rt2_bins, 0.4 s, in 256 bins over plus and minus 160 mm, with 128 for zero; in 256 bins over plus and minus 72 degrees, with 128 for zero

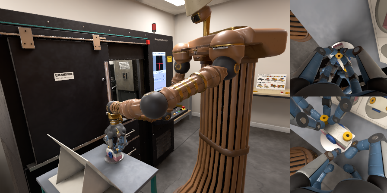R 668 -111 887, 22 68 -70, 52 -69 -50, 15, tips 0 -1 179, 35 0 132, 0 34 132, -34 0 132. L 655 -12 944, 0 0 -100, 60 80 0, 20, tips 0 20 179, 19 0 178, 0 -20 179, -21 1 179. Base. Camera 665 937 1492, -22 -95 -22, -97 23 -5

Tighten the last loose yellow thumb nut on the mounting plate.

0 128 128 128 128 128 128 236 128 128 128 128 128 128 128 128 128 128 128 128 128 128 128 128 128 54 248 128 128 128 128 128 128 127 128 128 127 128 128 128 128 128
